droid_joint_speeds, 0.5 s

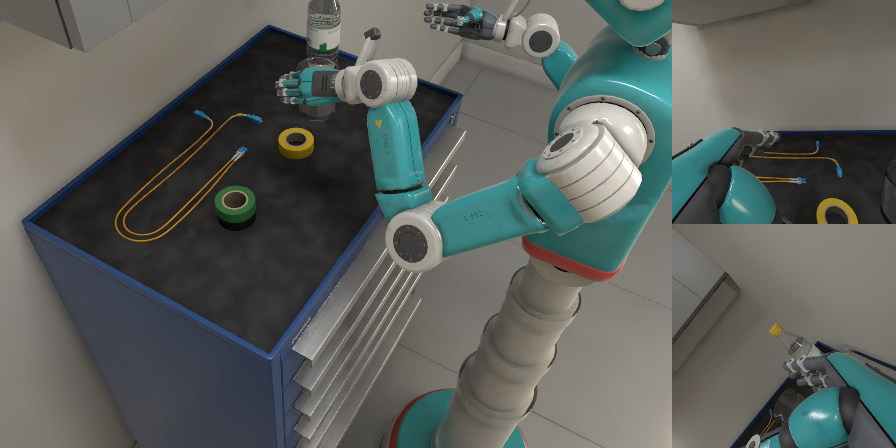R joints -11 23 22 140 51 -40 94, 328 -184 216, 61 77 17, 79 -58 -22, 63, tips 10 -8 81, 14 69 82, 3 70 83, -8 70 80, -19 69 68. L joints 39 12 -23 115 7 -85 76, 429 55 186, 45 -57 -69, -84 -54 -11, 63, tips 10 16 76, 14 -76 79, 3 -79 78, -8 -79 75, -19 -77 62. Torso joints 490. Camera 50 700 726, 30 -59 -75, -87 -49 4

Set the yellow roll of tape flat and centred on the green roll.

[0.00, 0.00, 0.00, 0.01, 0.00, -0.01, 0.01, 0.00, 0.000, 0.000, 0.000, 0.000, 0.000, 0.000, 0.000, 0.000, 0.000, 0.000, 0.000, 0.000, 0.000, 0.000, 0.000, 0.38, -0.13, -0.77, -1.00, -0.09, 0.25, 0.19, 0.00, 0.000, 0.000, 0.000, 0.000, 0.000, 0.000, 0.000, 0.000, 0.000, 0.000, 0.000, 0.000, 0.000, 0.000, 0.000, -0.001]
